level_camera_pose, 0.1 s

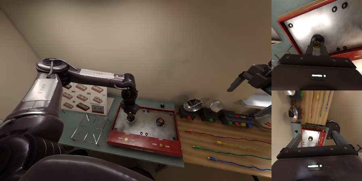R 410 274 223, 0 100 0, 8 0 -100, 110. L -38 571 340, 0 100 0, 85 0 -52, 23. Base. Camera 690, 0 70 71, 100 0 0
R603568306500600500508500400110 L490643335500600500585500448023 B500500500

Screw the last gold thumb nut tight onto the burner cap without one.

L491644334500600500585500448012
